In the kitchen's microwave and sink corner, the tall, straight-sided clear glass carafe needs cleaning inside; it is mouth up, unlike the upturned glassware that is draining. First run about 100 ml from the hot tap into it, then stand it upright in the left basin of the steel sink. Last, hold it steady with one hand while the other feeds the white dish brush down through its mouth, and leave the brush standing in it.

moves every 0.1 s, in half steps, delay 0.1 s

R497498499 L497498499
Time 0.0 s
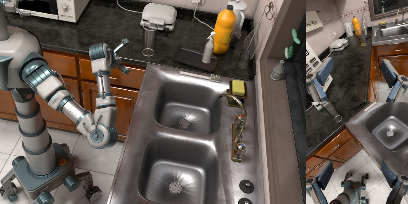C546 R486745541533574559569523432096e476751445 L356759667600507506504529404096e286808606

L500498500
L503498501497500499500
R499496498 L507498505495500498500e511504508
L514498511494500496500e519508515
L523498515490502494500e523510520
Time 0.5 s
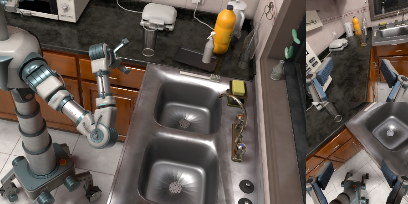C546 R486745541533574559569523432096e476750445 L357760668600506506504526404096e288809608

L532498520486502494500e529510526
L540498522482502496500e536510531
L548498525479502495500e543512537
L561496527477504494500e550512542
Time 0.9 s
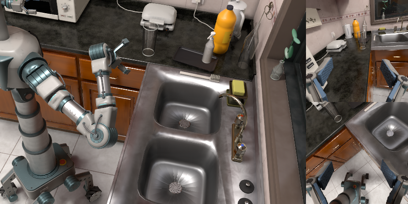C546 R486745541533574559569523432096e476750445 L364760672600503504503516401096e293810613

L574496527472504494500e557508545
L588498527470506497500e562504547
L601500523468508498500e567502549
L613502515467508501500e571500547
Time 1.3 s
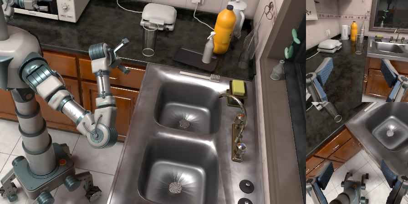C546 R486745541533574559569523432096e476750445 L383760679600500498498493400096e309812626

L623506505467508505500e572496544
L630508495469510509500e573490542
L638510484470510511500e574486541
L643510473471510514500
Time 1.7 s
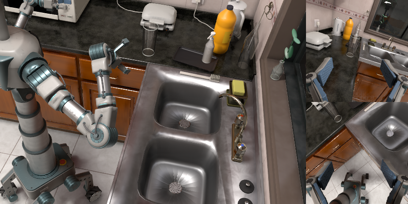C546 R486745541533574559569523432096e476750445 L407761680600502491492471404096e321811633

L642510462473508518500
L642510453477506521500e577470537
L640510445482506522500e575464538
L635512439489504523500e574458536
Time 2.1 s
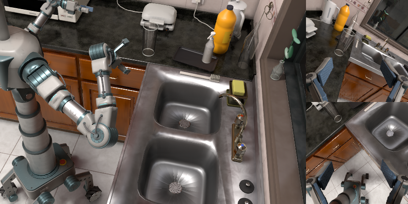C546 R486745541533574559569523432096e476751445 L444765671597514481491450414096e342803644

L624516435495500525500e571454534
L613518436497498526500e567448531
L604520439501496524500e565444527
L591522445507492523500e562442525
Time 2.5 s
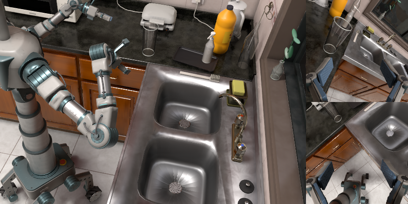C546 R486745541533574559569523432096e476751445 L468768659593530479498446416096e354795650

L580524455513490521500e556440523
L570524465516488519500e554436522
L558524477517488516500e547436519
L550522488520486512500e543438514
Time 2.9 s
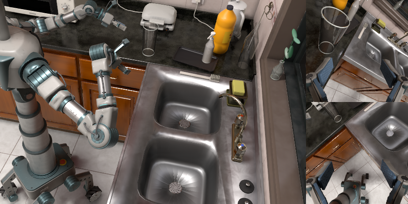C546 R486745541533574559569523432096e476751445 L489775648587548490514455412096e369779656

L542518499522486509500e539438511
L533514508524486508500e534440510
L527510518523486506500e530442507
L522506525524486503500e527444504
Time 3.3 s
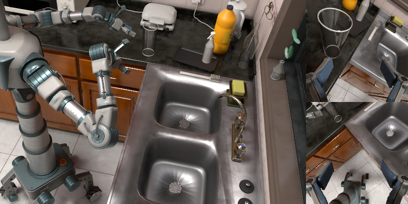C546 R486745541533574559569523432096e476750445 L498779648584554505525470408096e374769658

L517500529522488500500e521450503
L512496532521490501500e519454502
L507492532520492499500e516458501
L505490531517492498500e513462500
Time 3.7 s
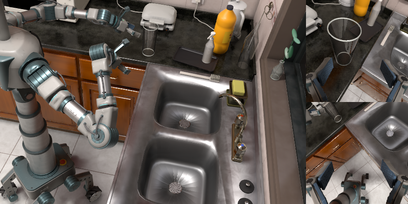C546 R486745541533574559569523432096e476750445 L503781654582553522534486407096e379758659

L502490530515492499500e513468498
L502490526513494498500e510478497
L501488520511496499500e512480496
L497492513506496499500e505486497
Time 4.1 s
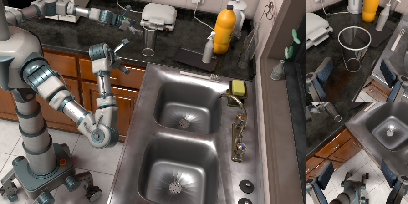C546 R486745541533574559569523432096e476750445 L504780661581548532539497408096e381751659

L496494506504498498500
L495496503
hold
hold
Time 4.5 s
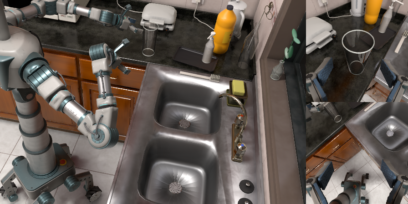C546 R486745541533574559569523432096e476751445 L505779663581547535540500408096e381749659

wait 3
L496494500
L493494499
hold
hold
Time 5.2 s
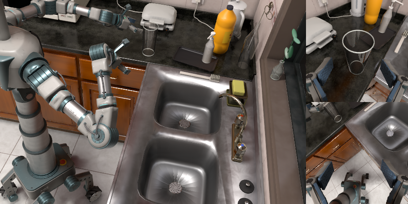C546 R486745541533574559569523432096e476750445 L504779662581547535540500408096e380749660

hold
L504502503
L513508507
L525516510
L536524513
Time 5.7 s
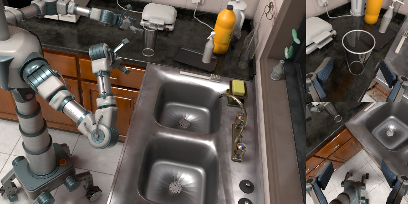C546 R486745541533574559569523432096e476750445 L506780663581547535540500408096e382749659

L542528517501500502500
L545530518
L545528518
L539524516
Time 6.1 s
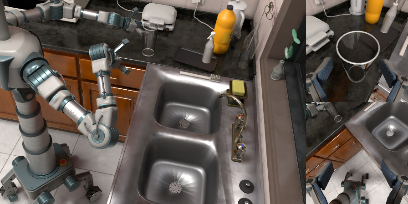C546 R486745541533574559569523432096e476750445 L515786667580548535540500408096e391752651

L530516514
L522512512
L513508509
L507502505
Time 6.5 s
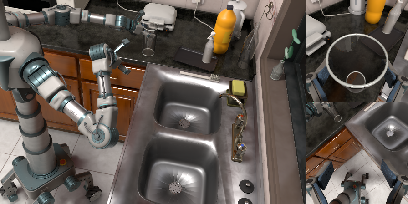C546 R486745541533574559569523432096e476750445 L524792670581548535540500408096e401753640

hold
L496496500
hold
hold
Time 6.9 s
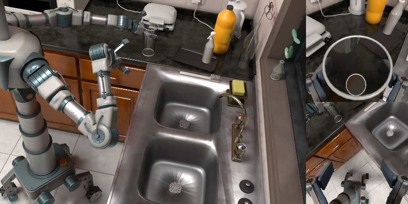C546 R486745541533574559569523432096e476750445 L526792671581547535540500408096e402753638

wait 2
L492496497
hold
L492498497
hold
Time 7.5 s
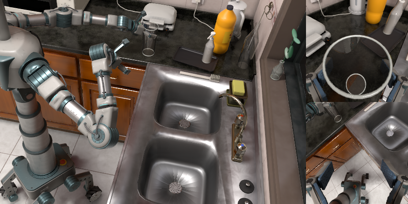C546 R486745541533574559569523432096e476750445 L525792671581547535540500408096e402754639

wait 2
L495496498500500500460
L495496498500500500460
L495494498500500500460
hold
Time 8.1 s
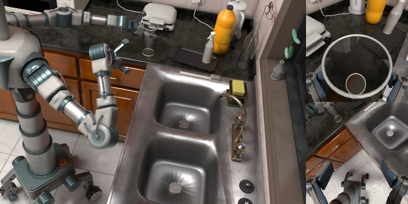C546 R486745541533574559569523432096e476750445 L525793671581547535540500408096e402754638

L493496499499500498460
L493498499499500498460
L495498498500500500490
L495498498500500500490
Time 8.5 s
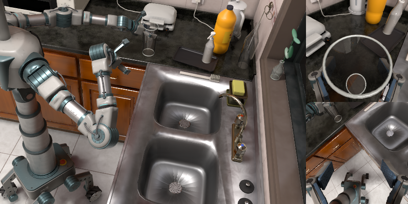C546 R486745541533574559569523432096e476750445 L525792671581547535540500408087e402754638

L493494499500500500490
L492486497
L488474495
L483460488499502498500
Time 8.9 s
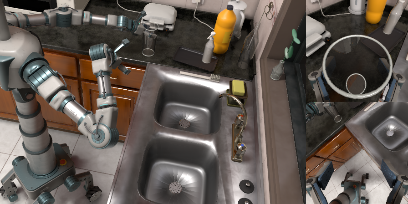C546 R486745541533574559569523432096e476750445 L525792671580548536540501408087e402753639

L471458479499506498500
L456460466500510500500e455480552
L440468452500514500500e445486559
L427480440500516500500e435494558
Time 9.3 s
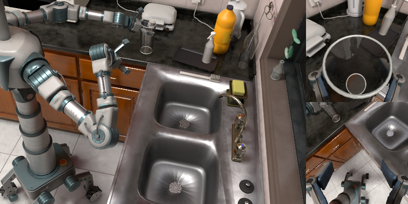C546 R486745541533574559569523432096e476750445 L518784665582547532536501407087e390749652

L419488433499518498500e430502553
L416490431499520498500e431504546
L417492430500520500500e436506537
L419490429500520500500e441504530
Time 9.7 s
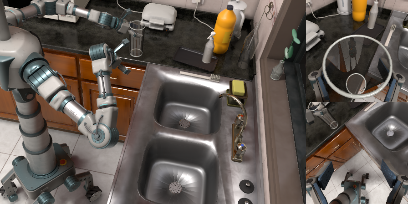C546 R486745541533574559569523432096e476750445 L501781651586547520523500403087e374750663

L419490429500520500500e444502526
L417492430500520500500e445500523
L422494434498518501500e454496519
L432492440498516501500e461494515
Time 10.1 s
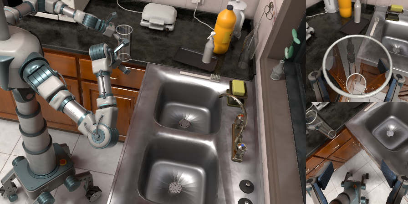C546 R486745541533574559569523432096e476751445 L486780638588547510511501401087e364750667

L447494453500514500500
L464494469
L478494482500506500500
hold
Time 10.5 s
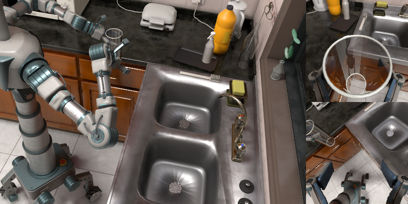C546 R486745541533574559569523432096e476750445 L473779627588547501501500400087e357750670

hold
hold
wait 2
L498496501
hold
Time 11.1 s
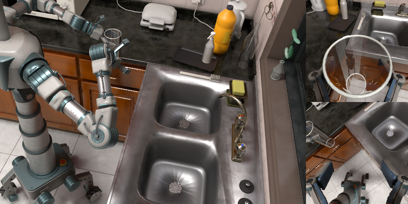C546 R486745541533574559569523432096e476751445 L473779627588547500500500400087e357750670

hold
hold
B502500498
B506502491
B513504480
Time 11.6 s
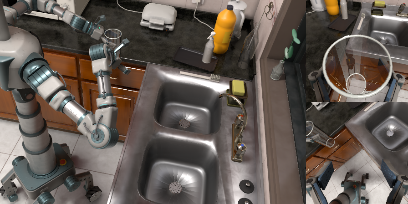C546 R486745541533574559569523431096e475750444 L474779627588547500499500400087e359750671

B521505469
B528506460
B533508451
B538509444
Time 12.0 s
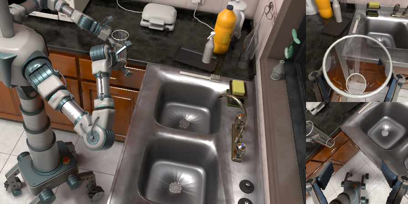C546 R492745537539574555562523425096e470750442 L488779624588547490489500401087e381750681

B544510437
B548510430
B551510425
B553510423
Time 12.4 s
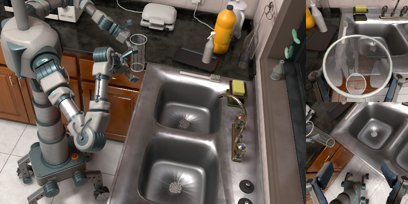C546 R501745529550574546545523414096e461751439 L515779614584547473469500405087e423750691

B554511421
B555511420
B553511423
B551510426
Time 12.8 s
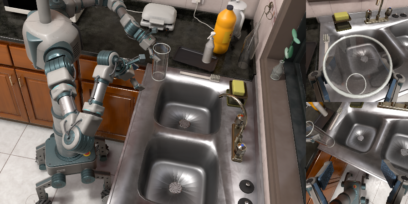C546 R510745516559574533523523406096e450751439 L544779596575547454448500415087e474750693

B548510429
B544509435
B540509441
B535508449
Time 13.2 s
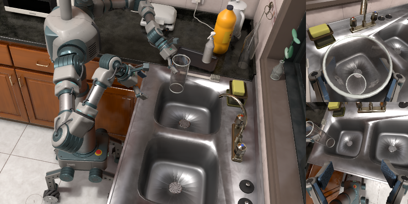C546 R515745503564574520503523403096e440751440 L565779574564547439431500428087e515750684

B530507456
B523505466
B515504477
B508502487
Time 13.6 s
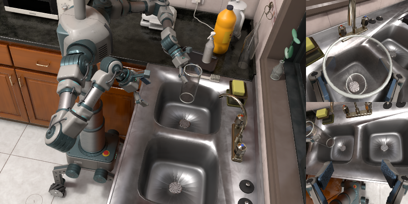C546 R517745496566574512492523403096e436751442 L575780561557547432423500436087e533750677

hold
hold
hold
hold
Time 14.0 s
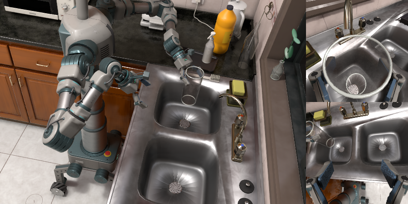C546 R516745494567574511490523403096e435751442 L576779557555547431422500438087e537750675

hold
hold
hold
hold
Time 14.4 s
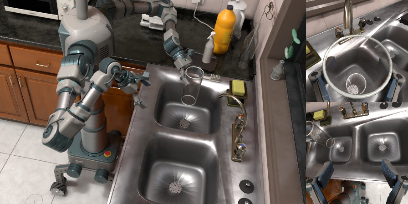C546 R517745494567574511490523403096e435750442 L576779557555547431422500438087e537750676

hold
hold
hold
R502496504502500499500
R510496502504502498500
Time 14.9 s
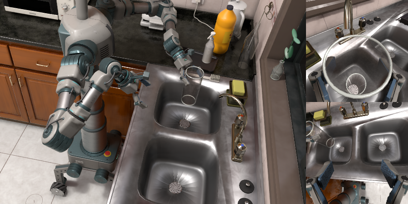C546 R517745494567574511490524403096e435750442 L576779558555547431422500438087e537750676

R520496499506502495500e505506502
R530496498510502493500e514520502
R541498497513504491500e517522503
R550498497513506491500e521520501
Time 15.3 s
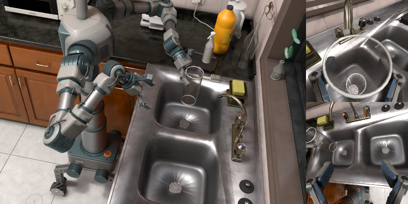C546 R523745493569571514489530405096e436752442 L576779558555547431422500438087e537750676

R558500495515506490500
R569504494516506487500
R576508495515506486500e532524506
R582512494515506486500e535524507
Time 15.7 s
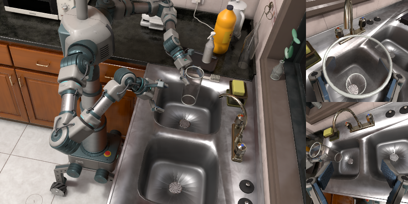C546 R537746491575563519488541410096e441755443 L576779557555547431422500438087e537750676

R586518497512506485500e538522508
R589524500511506486500e539520507
R591530503508504485500e543518510
R592536509505504484500e547516512
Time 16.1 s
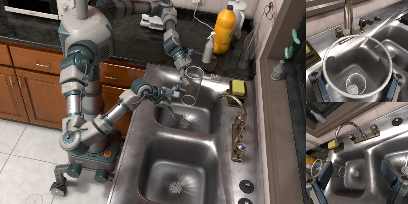C546 R559753490582553521489551415096e452760445 L576779557555547431422500438087e537750676

R590542515501502484500e549510513
R589546520496500484500e552506514
R584548525492498484500e553504516
R575550529487494484500e554502518
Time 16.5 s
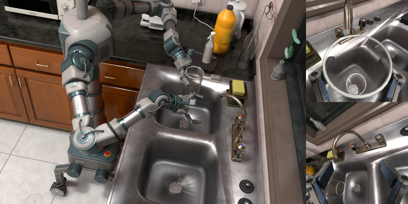C546 R577762493587545521494551414096e460761447 L576779557555547431422500438087e537750676

R568552533483492484500e551496517
R561552536481490485500e551490517
R552550536478486487500e549486518
R543550537476484488500e545486518
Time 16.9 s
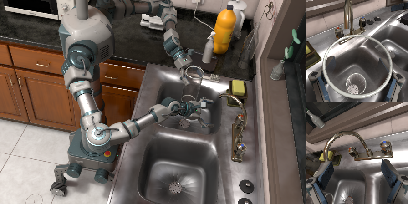C546 R593776500590538522507538408096e473759451 L576779558555547431422500438087e537750676

R535548534476484488500e543486519
R528546529475482490500e540484518
R522542525476482492500e537476515
R515536521477482494500e535480516
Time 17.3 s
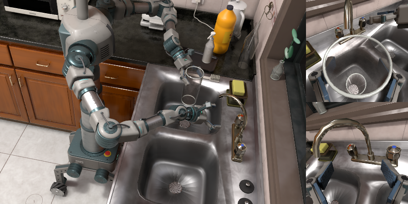C546 R600785505590535527520522404096e480757454 L576779558555547431422500438087e537750676

R510532515479484495500e527482513
R506528512482486496500e524482512
R505522509483488497500e522482512
R503516505486490498500e519486511
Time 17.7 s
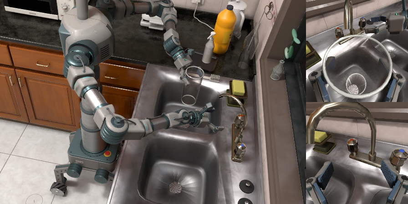C546 R603794508587537532533505406096e486752457 L576779558555547431422500438087e537750676

R500510504490492498500e513490507
R497506504e513494507
R497500504497500499500
hold
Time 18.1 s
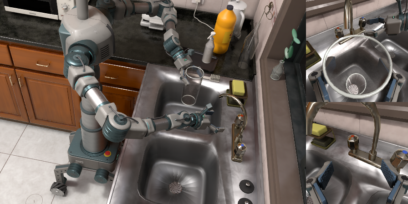C546 R603796508587537533536500407096e487751457 L576779557555547431422500438087e537750676

hold
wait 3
R496494502
R495492503
R494492505
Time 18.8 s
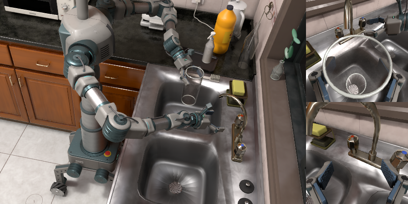C546 R603795508587537533536500407096e487751457 L576779558555547431422500438087e537750676

hold
hold
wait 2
Re506498504 L496494502e502502499
Re508498503 Le502504499
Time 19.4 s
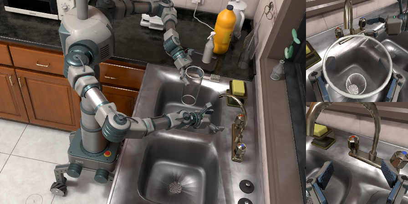C546 R603795509587537533536500407096e487750457 L576779558555547431422500438087e537750676

R496496502e507500501 L497494504e504506498
R498492501e506502499 Le504508498
Re507504501 Le504510498
R497492504500498500500e507502501 L496492502e504512498
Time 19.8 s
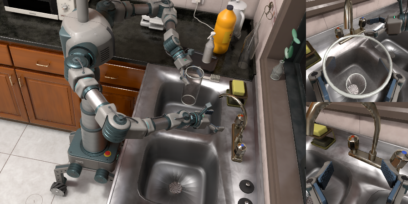C546 R603795509587537533536500407096e487751456 L576779558555547431422500438087e537752676

Re507504501 Le504514498
R497496504e505504502 Le504514500
Re505504502 Le505514497
Re505504502 Le505516497
